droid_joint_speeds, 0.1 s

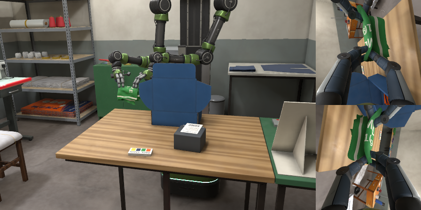R joints 44 -2 106 23 -97 -71, 487 -390 956, 76 46 -45, 39 23 89, 0, tips 0 -8 146, 12 7 148, -12 7 148. L joints -57 17 82 -10 -78 25, 488 -287 957, 75 -48 -45, -38 24 -89, 0, tips 0 8 146, 12 -7 148, -12 -7 148. Torso joints 708. Base. Camera 2037 257 1344, -92 -24 -30, -25 97 -2

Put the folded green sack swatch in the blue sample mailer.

[-0.52, -0.08, 0.36, -0.02, -0.05, 0.57, 1.00, 0.000, 0.000, 0.000, 0.000, 0.000, 0.000, 0.000, 0.000, 0.000, 0.37, -0.26, 0.62, 0.12, -0.22, -0.37, 1.00, 0.000, 0.000, 0.000, 0.000, 0.000, 0.000, 0.000, 0.000, 0.000, 0.000, 0.000, 0.000, 0.00]
